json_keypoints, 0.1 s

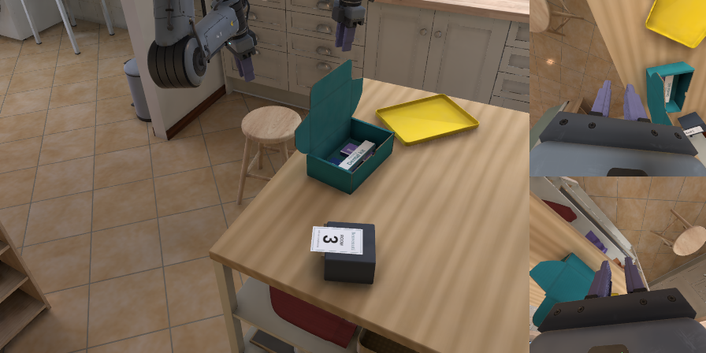R -48 -52 248, 3 14 -99, -97 23 0, 26. L 28 263 247, -3 -13 -99, 97 -24 0, 26. Base. Camera 949 -780 904, -61 46 -64, 65 76 -7
{"right": {"points": [-51.3, -68.3, 366.8, -25.1, -57.3, 247.9, -70.1, -46.5, 248.0]}, "left": {"points": [32.4, 278.8, 366.0, 50.6, 257.4, 247.1, 6.0, 268.2, 247.2]}, "base": [0.0, 0.0, 0.000]}

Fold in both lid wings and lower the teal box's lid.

{"right": {"points": [-50.3, -68.4, 366.6, -23.9, -57.5, 247.8, -68.8, -46.7, 247.8]}, "left": {"points": [33.1, 278.7, 366.2, 51.4, 257.3, 247.3, 6.8, 268.2, 247.4]}, "base": [19.3, -5.1, 0.039]}
